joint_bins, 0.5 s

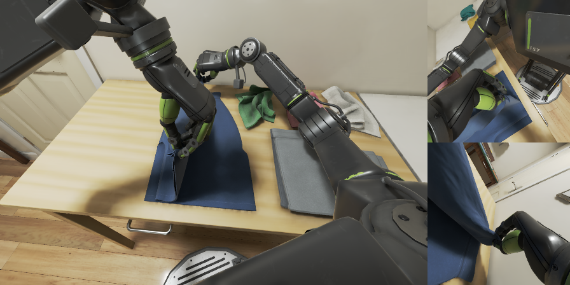R joints 62 34 -39 69 85 -54 -61, 686 -197 881, 53 13 -84, 34 87 35, 2, tips 16 37 125, 21 55 126, 4 53 127, -13 47 121, -27 49 110. L joints 100 10 -68 98 122 -93 -17, 292 -41 1006, -5 29 -95, 45 86 24, 0, tips 16 -42 124, 28 -51 124, 4 -52 126, -13 -47 121, -27 -49 110. Torso joints 281. Base. Head -20 50. Camera 95 -28 1245, 60 -22 -77, -34 -94 0

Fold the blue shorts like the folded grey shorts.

108 131 147 128 156 137 97 0 128 128 128 128 128 128 128 128 128 128 128 128 128 128 128 126 103 106 132 109 138 144 0 128 128 128 128 128 128 128 128 128 128 128 128 128 128 128 128 128 128 128 128 128
